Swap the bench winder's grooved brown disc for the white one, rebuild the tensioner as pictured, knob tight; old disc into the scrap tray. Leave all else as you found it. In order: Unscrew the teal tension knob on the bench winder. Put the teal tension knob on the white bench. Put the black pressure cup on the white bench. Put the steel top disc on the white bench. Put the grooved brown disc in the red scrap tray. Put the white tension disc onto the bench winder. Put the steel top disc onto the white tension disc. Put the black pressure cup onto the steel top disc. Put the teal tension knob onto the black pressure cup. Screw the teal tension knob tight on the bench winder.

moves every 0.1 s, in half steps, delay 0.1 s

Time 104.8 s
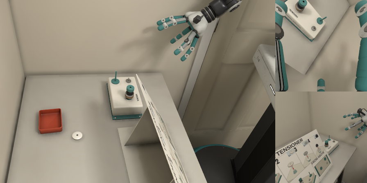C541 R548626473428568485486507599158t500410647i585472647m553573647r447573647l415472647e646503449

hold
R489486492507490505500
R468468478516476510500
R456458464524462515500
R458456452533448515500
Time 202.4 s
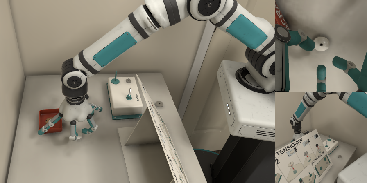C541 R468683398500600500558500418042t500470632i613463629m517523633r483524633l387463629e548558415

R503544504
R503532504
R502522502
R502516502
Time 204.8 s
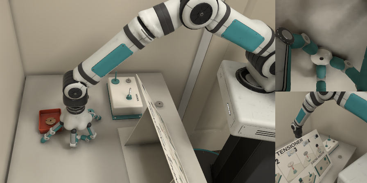C541 R467693398499600500558501418029t500478631i609465632m513519631r487518631l391465633e545565414

R504474501
R504440501
R505410503i494502505l506502505
R507396509498500502500i494502504l506502504
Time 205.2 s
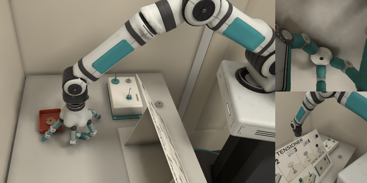C541 R468687398500600500558501418029t500478631i604466636m514519631r487518631l396466637e547561414

R511394517497502507500i494502504l506502504
R516402528498504512500
R530432552497508523500i496501502l504501502
R544462574495512531500
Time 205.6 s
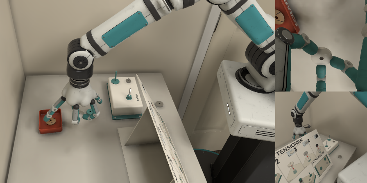C541 R469665402494600499556503417030t500477631i598469641m514519631r487518631l402468641e558546418

R552484587495516537500i496501502l504501502
R556494591498518539500i496501502l504501502
R565500583498516525500
R574500574499514506500i496501502r508490493l503501501
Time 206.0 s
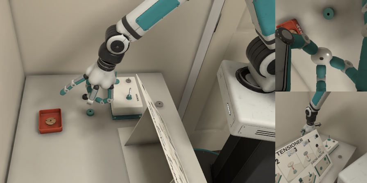C541 R479660420467594498544514411029t500477631i594470643m514519631r487518631l407469643e574531426

R582498563502514484500
R589498551501512465500i497501501l502501501
R592500547500510458500
R587502544498512458500
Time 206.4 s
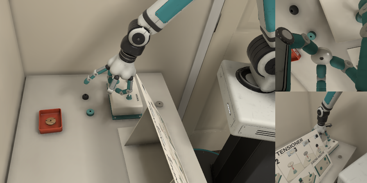C541 R497660434475597501536510407029t500477631i590471645m514519631r487518631l410470644e583525431

R566514533499510468500
R539526518499504478500
R517520508
R505506503
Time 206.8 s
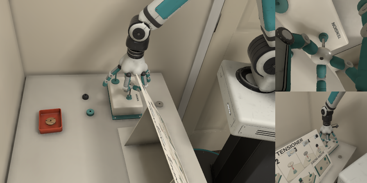C541 R512663441498600500531500405029t500477631i589471645m514519631r487518631l411471645e582526434

hold
hold
hold
R502500502500502500500
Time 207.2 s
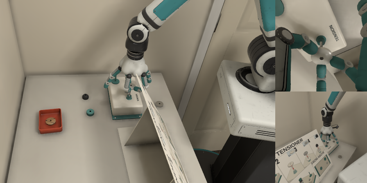C541 R513664441500600500531500405029t500477631i589471645m514519631r487518631l411471645e581527434

R503504504
R503506504
R500508502
R500510502
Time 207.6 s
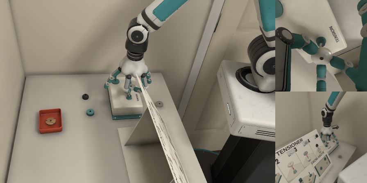C541 R513665441500600500530500405029t500478631i589471645m514519631r488518631l411471645e581527434

R502512502
R502498502
hold
hold
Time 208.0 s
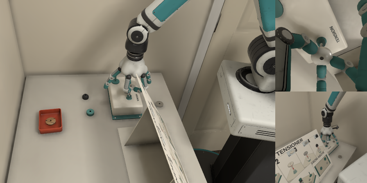C541 R512665441500600500530500405029t500477632i589471645m514518631r488518631l411471645e580527434

hold
hold
hold
R502496502
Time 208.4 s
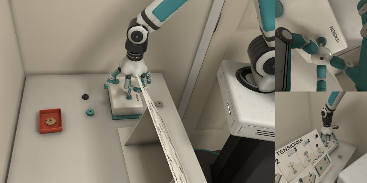C541 R512665441500600500530500405029t500477632i589471645m514518631r488518631l411471645e580527434

R502494502
R502494502
hold
hold
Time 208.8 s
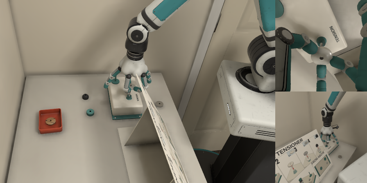C541 R512665441500600500530500405029t500477632i589471645m514518631r488518631l411471645e581527434

hold
R502500500t500514490m493490494r506490493
R502502500
R502506500
R502508500
R502510502
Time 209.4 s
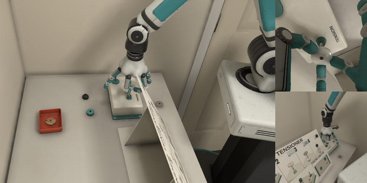C541 R512665441500600500530500405029t500477632i589471645m514519631r487518631l411471645e580527434

R503512504
R503510504
R502508502
R502508502
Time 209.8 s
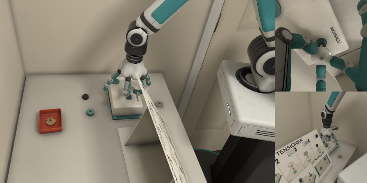C541 R512668441500600500530500405029t500478632i589471645m514519631r487517631l411471645e579528434

R503510504
R503510504
R502510502
R502510502
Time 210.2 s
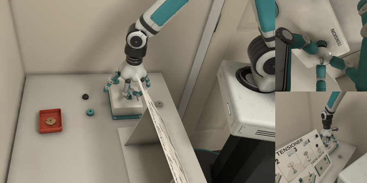C541 R512670441500600500530500405029t500478632i589471645m514519631r487518631l411471645e577529434

R502508502
R502508502
R503510504
R503510504
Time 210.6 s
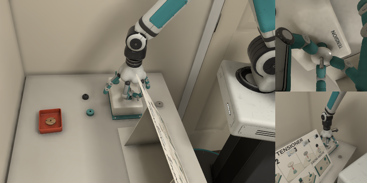C541 R512673441500600500530500405029t500478632i589471645m514519631r487518631l411471645e576530434

R502508502
R502508502
R502510502t500514489m494489493
R502508502
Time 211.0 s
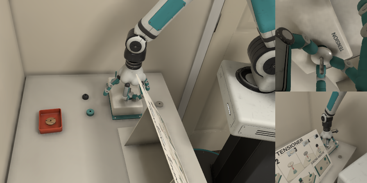C541 R512675441500600500530500405029t500478632i589471645m514519631r487518631l411471645e574531435

hold
hold
R502500502500498500500t500507495m497494496r504495496
Rt500500501m500499500r500499500
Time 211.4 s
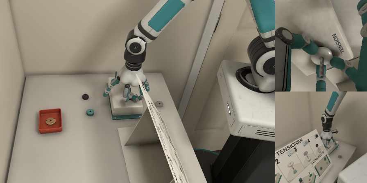C541 R512676441500600500530500405029t500478631i589471645m514519631r487518631l411471645e573531435

Rt500499500m500501500r499500500
Rt500499500
R502500502m500500499r500501500
R502498502500498500500t500499500m501500500r500501500
Rt500496500m503503500r498503500
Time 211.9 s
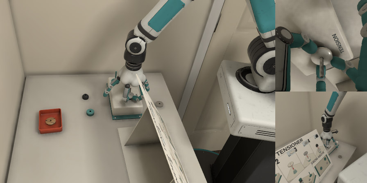C541 R512676441500600500531500405033t500476632i589471645m515521632r486519632l411471645e573531435

R502494502t500495500r498503499
R502470502t500497500
R504444501500506500500i511497494m500501500r498502500l489497494
R515434504500518500500t500500501i516495491m500500501r499501501l487496492
